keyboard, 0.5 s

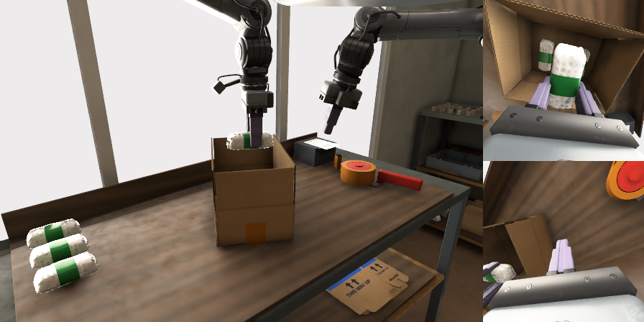R 233 237 874, -26 96 8, 96 26 9, 0. L 26 233 783, 0 100 0, -11 0 99, 47. Base. Camera 1325, -1 35 94, 100 3 0

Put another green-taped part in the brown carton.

L> d10 f128 e1 x6
